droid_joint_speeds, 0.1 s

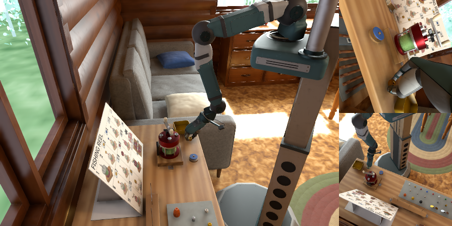R joints -31 98 102 -62 -32, 380 187 15, 29 -19 -94, 56 83 1, 6, tips 14 31 124, 16 59 125, 6 45 62. Torso joints 961. Base. Camera -72 1126 839, 44 -72 -54, -86 -51 -1

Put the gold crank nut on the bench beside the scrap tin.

[0.00, 0.00, 0.00, 0.00, 0.00, 0.92, -0.005, -0.042, 0.005, -0.004, 0.040, 0.005, 0.000, 0.000, 0.000, 0.000, 0.000, 0.000, 0.00]
